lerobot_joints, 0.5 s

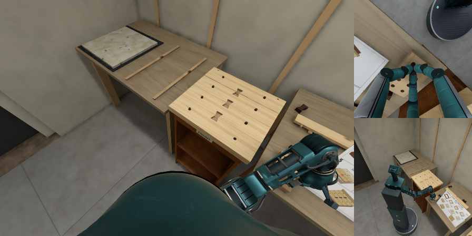R joints 67 33 93 -34 -100 -136, 214 -469 74, 0 0 -100, 57 82 0, 5, tips 0 -10 152, 9 5 152, -10 6 152. Torso joints 633. Base. Camera 102 -4 698, 58 -3 -82, -6 -100 0
{"j1.pos": 67.0, "j2.pos": 32.7, "j3.pos": 93.2, "j4.pos": -33.5, "j5.pos": -100.1, "j6.pos": -135.9, "grip.pos": 3, "thumb_x.pos": 0.0, "thumb_y.pos": -9.6, "thumb_z.pos": 151.6, "index_x.pos": 9.4, "index_y.pos": 5.4, "index_z.pos": 152.5, "middle_x.pos": -10.3, "middle_y.pos": 5.9, "middle_z.pos": 152.0, "t1.pos": 633.4, "forward.pos": 0.0, "left.pos": 0.0, "turn_left.pos": 0.0}

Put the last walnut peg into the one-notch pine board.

{"j1.pos": 67.0, "j2.pos": 37.7, "j3.pos": 97.2, "j4.pos": -34.8, "j5.pos": -107.5, "j6.pos": -141.0, "grip.pos": 15, "thumb_x.pos": 0.0, "thumb_y.pos": 13.7, "thumb_z.pos": 135.9, "index_x.pos": -21.1, "index_y.pos": -12.3, "index_z.pos": 127.1, "middle_x.pos": 19.1, "middle_y.pos": -10.7, "middle_z.pos": 127.8, "t1.pos": 633.3, "forward.pos": -0.2, "left.pos": 0.0, "turn_left.pos": 0.0}
